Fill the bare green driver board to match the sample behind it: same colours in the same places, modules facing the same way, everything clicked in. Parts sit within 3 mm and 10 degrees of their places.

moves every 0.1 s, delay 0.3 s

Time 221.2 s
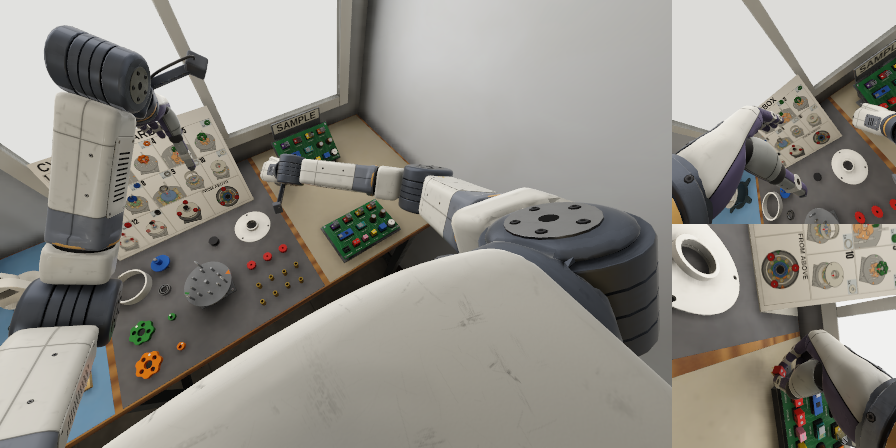C558 R455660390517587547406500534001t515535624i516559626m507544566r490541558l478541553e547601334 L423586350500600500553500415096t515512623i521394624m504394625r487393622l472396602e409589270

R519514473m500501498r500501499
R510513484
R504510494
R501508499
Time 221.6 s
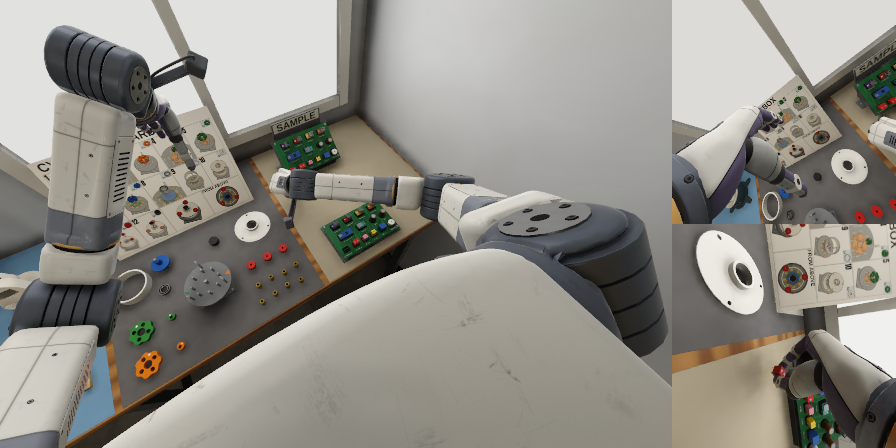C558 R465661377517587547406499534001t515535624i516559626m507544564r490542557l478542551e558603331 L423586350500600500553500415096t515512623i521394624m504394625r487393622l472396602e409589270

R500506500e499499502
hold
Rt501506498i501494498
Rt500499500i500499500
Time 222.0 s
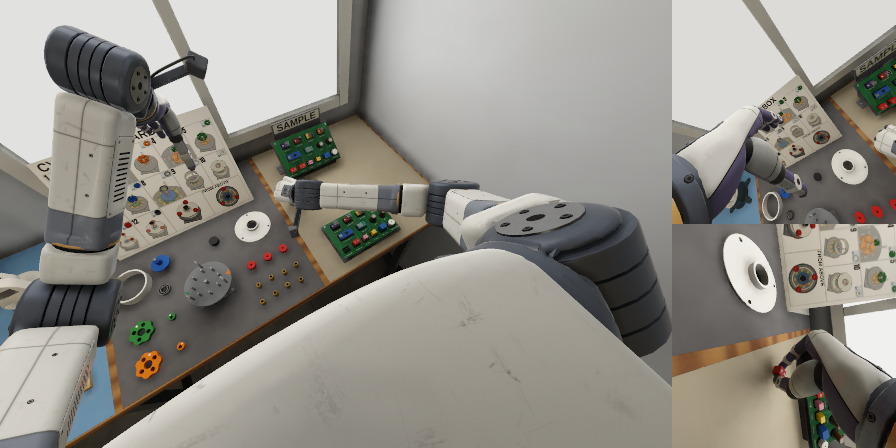C558 R467664374517587547406500534002t515535624i516559626m507545562r490542556l478542551e561605328 L423586350500600500553500415096t515512623i521394624m504394625r487393622l472396602e409589270

Rt500498500i500502500
Rt500496500i500504500
Rt500494500i499507500m500500502r500499502l500499501
Ri499505500m500499507r500497503l501498505
Rt500497500m500499505r500498506l500499503
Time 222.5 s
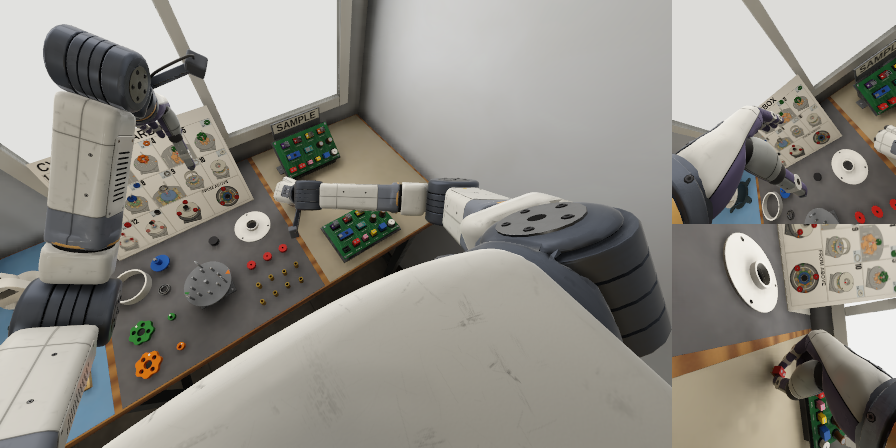C558 R466665374517587547406500534004t515533624i516560626m507545562r490542556l478542551e561605329 L423586350500600500553500415096t515512623i521394624m504394625r487393622l472396602e409589270

Rm499499507l501498503
Rm499500505r500500503l501498503
Rm500500505r500500502
Rr500500502l500500502
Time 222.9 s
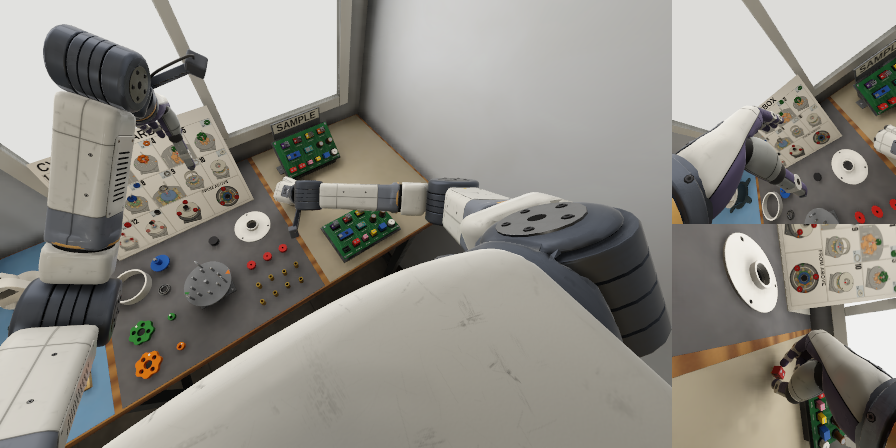C558 R466664374517587547406500534012t515528624i515566626m507544567r490540560l478540555e561605329 L423586350500600500553500415096t515512623i521394624m504394625r487393622l472396602e409589270

Rm500500502r500500502
Rr500500502l500500501
R500499500l500500501
R500492500l500500501
R500483500
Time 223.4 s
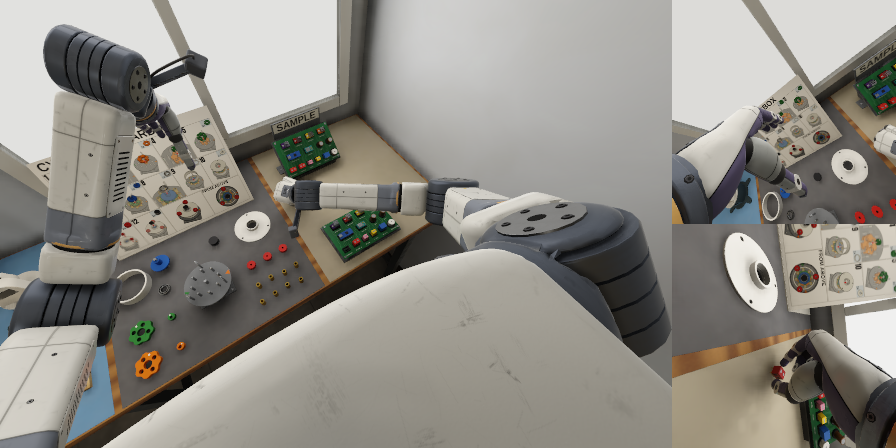C558 R466664374517587547406500534012t515528624i515567626m507543573r490540564l479538558e561605329 L423586350500600500553500415096t515512623i521394624m504394625r487393622l472396602e409589270

R500473500
R500467500
R500470500
R500477500
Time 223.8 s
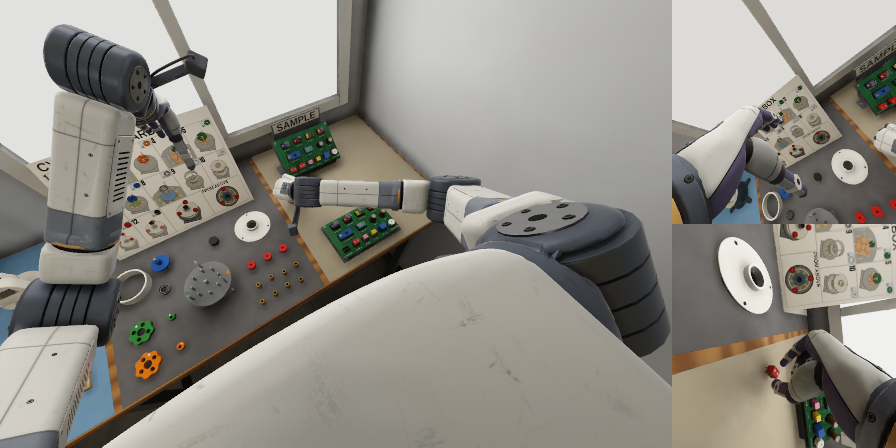C558 R466661374517587547406500534012t515528624i515567626m506543574r490540565l479539559e561604330 L423586350500600500553500415096t515512623i521394624m504394625r487393622l472396602e409589270

R500487500
hold
hold
hold
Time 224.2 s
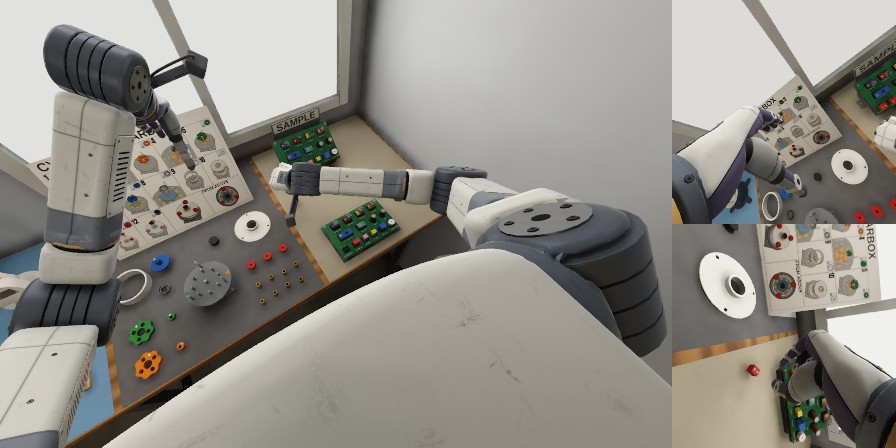C558 R466649374517587547406500534012t515528624i515567626m506543574r490540565l479539559e563600332 L423586350500600500553500415096t515512623i521394624m504394625r487393622l472396602e409589270

Rt500499500i500501500m500500501
Rt500491502i500511502m499501512
Rt500477502i504525502m498513534
Rt500467500i507533499m499543547
Rt500470497i507526497m499557537
Ri505514496m502543515
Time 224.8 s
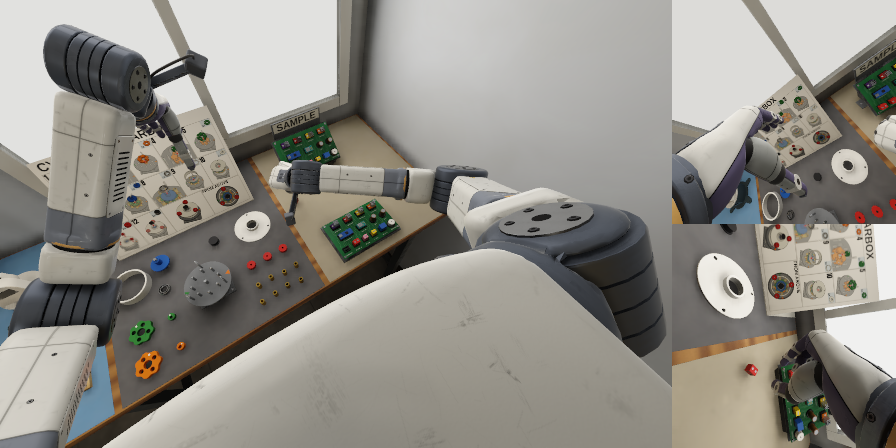C558 R467649374517587547406500534016t515525625i515570626m506543577r490540565l479539559e563600333 L423586350500600500553500415096t515512623i521394624m504394625r487393622l472396602e409589270

Rm502526501
hold
Ri501501500
Rm500501500
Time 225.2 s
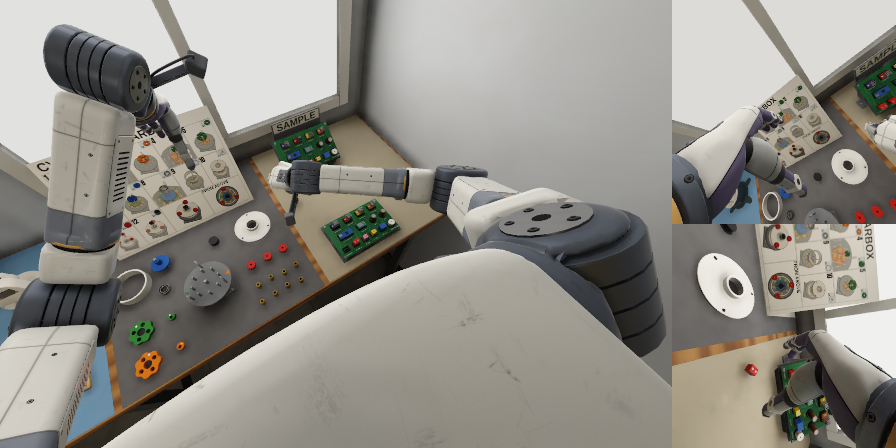C558 R467649374517587547406500534089t515492624i522602625m505590626r490540565l479539559e563600333 L423586350500600500553500415096t515512623i521394624m504394625r487393622l472396602e409589270

hold
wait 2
R500500500499500500500t500514501i500486501m500490500
R500500500498500501500t500516501i500484501m500488500
R500499501496500501500t500514501i500487501m500488500
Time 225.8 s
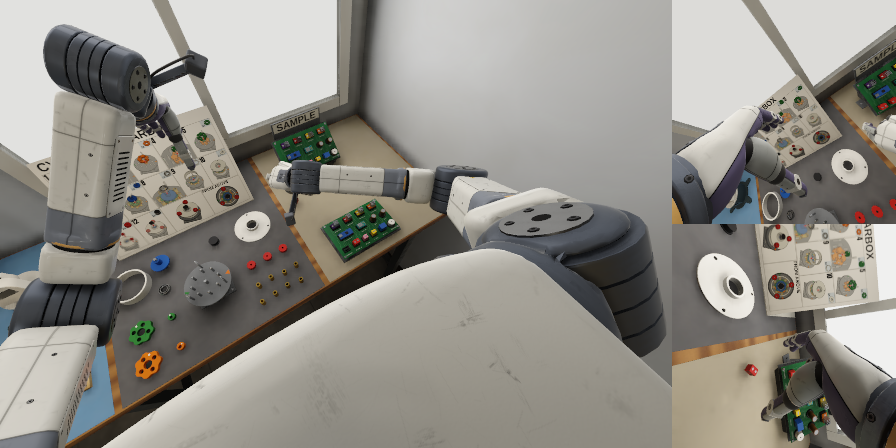C558 R466649374517587547406500534096t515488623i524606624m506606625r490540565l479539559e563600333 L423586350500600500553500415096t515512623i521394624m504394625r487393622l472396602e409589270

R501500501494500502500t500512500i500488500m500488500
R501499502493500503500t500514500i500488500m500488500
R501500502492500503500t500513500i500489500m500488500
R500499502492500503500t500511500i500488500m500488500
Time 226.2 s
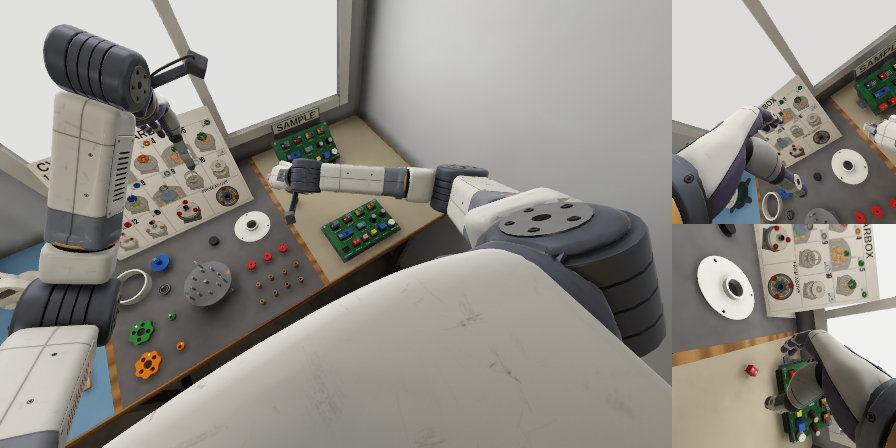C558 R466649374516588545406500534074t515503624i524591625m506595625r490540565l479539559e563599333 L423586350500600500553500415096t515512623i521394624m504394625r487393622l472396602e409589270

R500500501492500503500t500509500i500488500m500488500
R500500501492500503500t500509500i500494500m500488500
R501499502492500503500t500503500i500494500m500495500
R501499502492500503500t500503500i500497500m500495500
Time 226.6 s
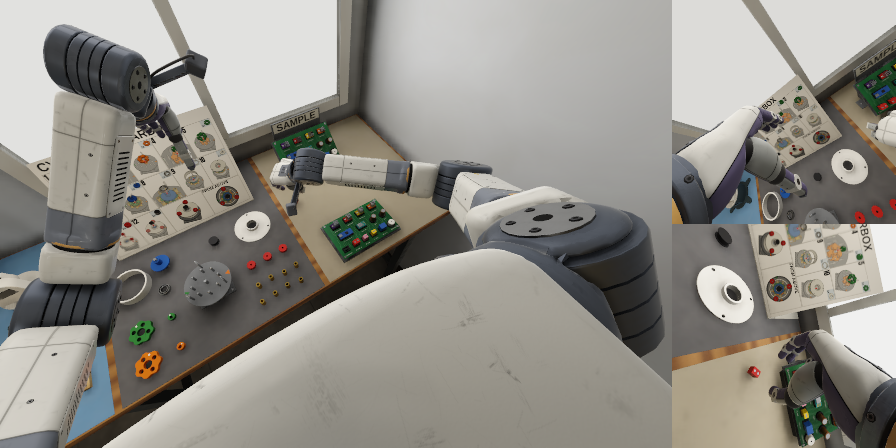C558 R467649374513593535406500534045t515518625i524576626m506579625r490540565l479539559e564597334 L423586350500600500553500415096t515512623i521394624m504394625r487393622l472396602e409589270

R501499502492500503500t501502499m500498499
R501500502491500503500t501507498i499496499m500496499r500501499l500501499
R501500502492500503500t500502500i500498500m500499500r500500501l500500501
R500500501492500503500t500505499i500497499m500498499r500500499l501500500
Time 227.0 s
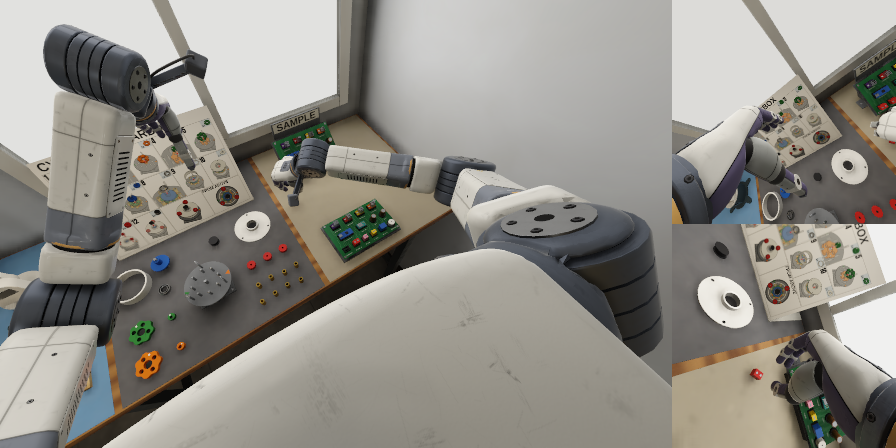C558 R467649374509596525406500534028t515525625i524567626m506569625r490540565l479539559e565596335 L423586350500600500553500415096t515512623i521394624m504394625r487393622l472396602e409589270

R500500501492500503500t500497501i500502500m500501501r500500501l500500501
R501503501492500503500t500498500m500500501
R501506502492500503500t500497501
R500512502493500502500
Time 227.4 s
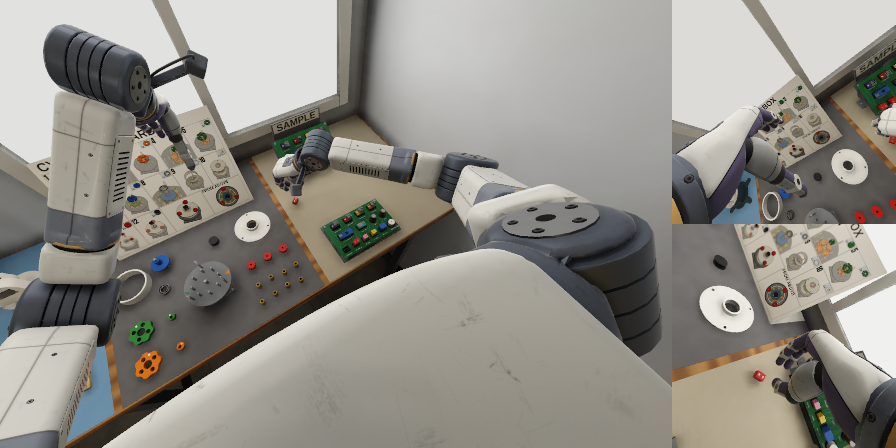C558 R467649375505599515406500534021t515529624i524564625m506566625r490540566l478539559e566595336 L423586350500600500553500415096t515512623i521394624m504394625r487393622l472396602e409589270

R500517501495500502500
R500518500497500501500e497502499
R501514500
R500507500
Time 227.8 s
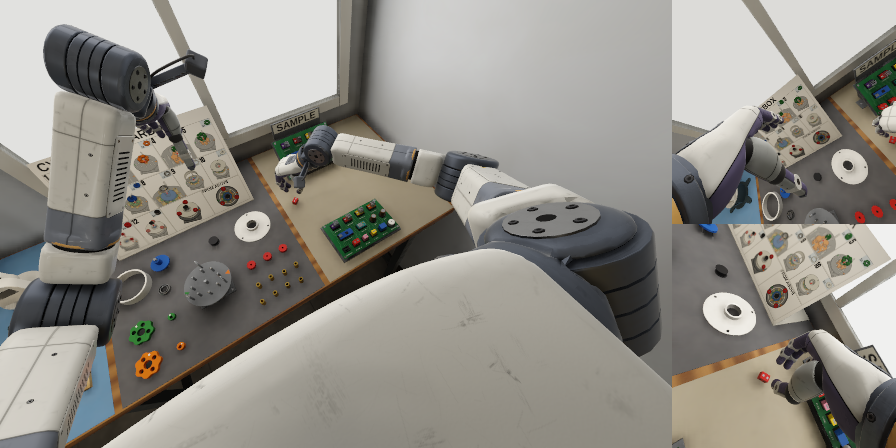C558 R467651375501600503406500534024t515527624i523566625m506566626r490540566l478539560e565595336 L423586350500600500553500415096t515512623i521394624m504394625r487393622l472396602e409589270

hold
hold
hold
R500509500500501500500
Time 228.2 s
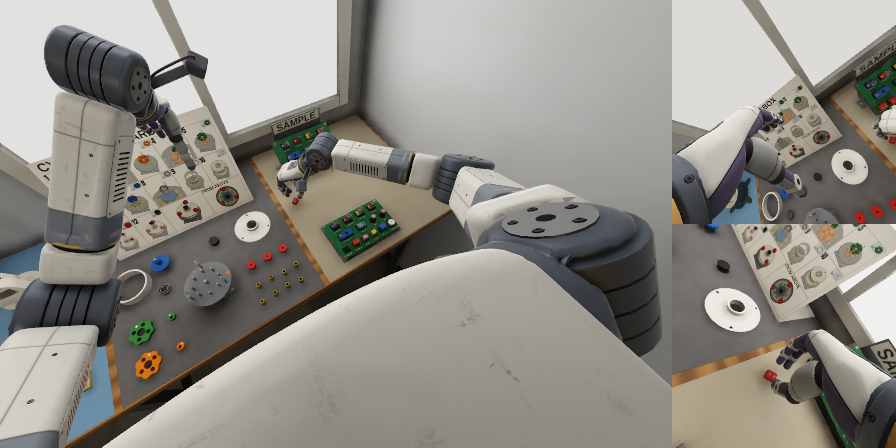C558 R467657375500600500406500534024t515527624i523566625m506566626r490540566l478539560e564596335 L423586350500600500553500415096t515512623i521394624m504394625r487393622l472396602e409589270

R500517500
R500519499
R500514500
R500509500
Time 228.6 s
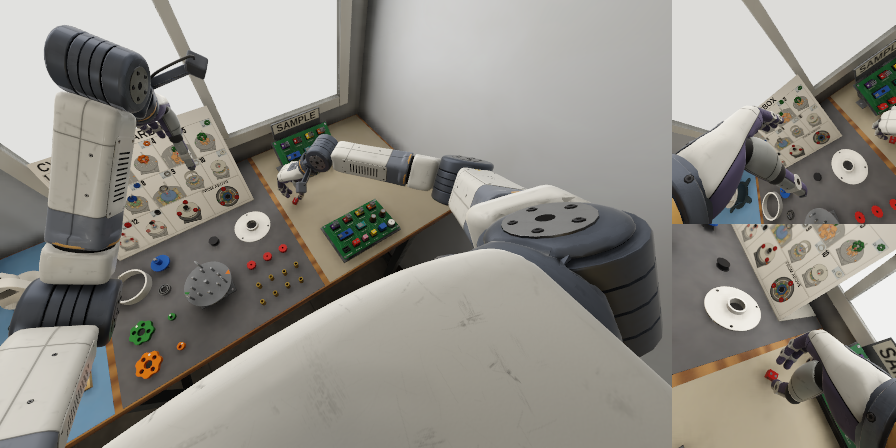C558 R467659375500600500406500535024t515527624i523566625m506566626r490540566l478539560e564596335 L423586350500600500553500415096t515512623i521394624m504394625r487393622l472396602e409589270

R500505501t500506500i500496500m500494500
hold
Ri500496500m500494499
Rt500505500i500496500m500494499
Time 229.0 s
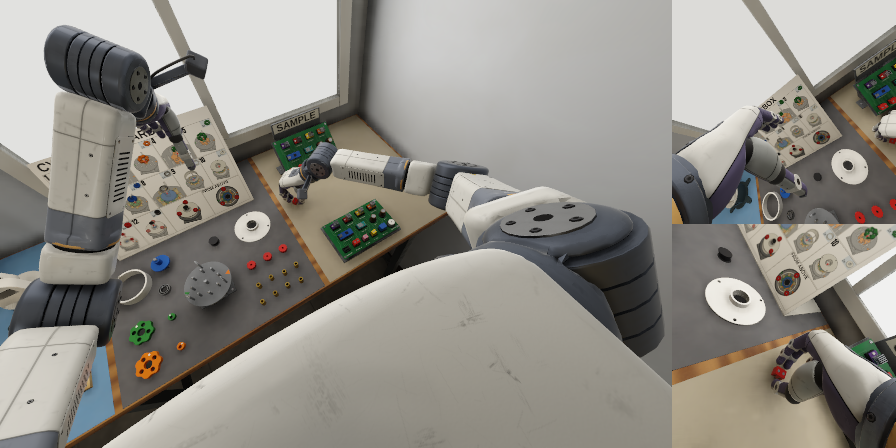C558 R467664375500600500406500535023t515527624i523566625m506566626r490540566l478539560e563598334 L423586350500600500553500415096t515512623i521394624m504394625r487393622l472396602e409589270

Ri500496500m500494500
Rt499500500i500495500m500501500
Rt500505499i500499500m500499499
Rt501510497i500498499m500496498r500500498l501500498
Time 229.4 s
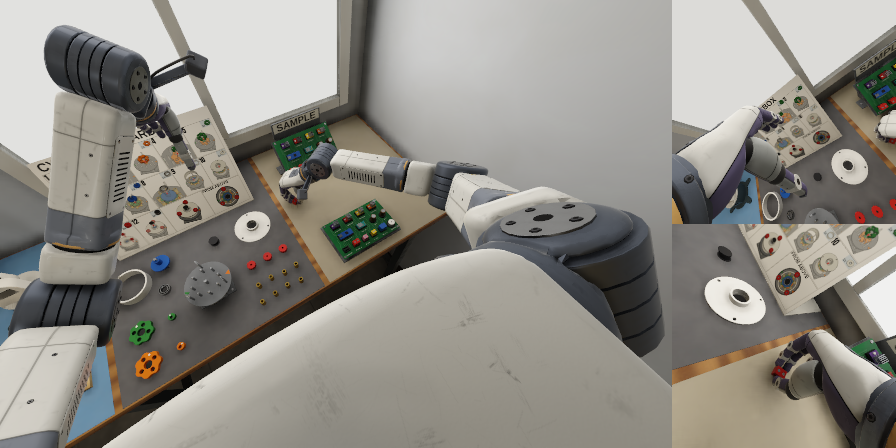C558 R467664375500600500406500535012t515533625i523561625m506559626r490540566l478539560e562598334 L423586350500600500553500415096t515512623i521394624m504394625r487393622l472396602e409589270

Rt502515495i499497498m500493497r500500497
Ri499495498l501501497
R500499500t501513496i499493498m499491497r500500497
R500493500m499491496r500500497l501500498
